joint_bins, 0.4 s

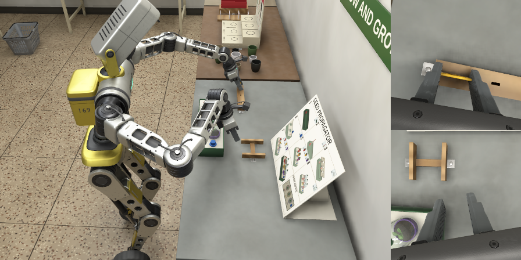R joints 82 42 -74 106 -111 89 54, 506 -158 173, 37 4 -93, 12 -99 0, 32. L joints 77 49 -88 64 81 -52 -171, 628 368 48, 46 -6 -88, -13 -99 0, 39. Torso joints 421. Base. Camera 292 -1135 1065, 4 75 -66, 100 -7 -2

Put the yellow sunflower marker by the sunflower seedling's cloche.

128 128 128 128 128 128 128 74 134 131 130 133 128 119 129 76 128 128 128 128
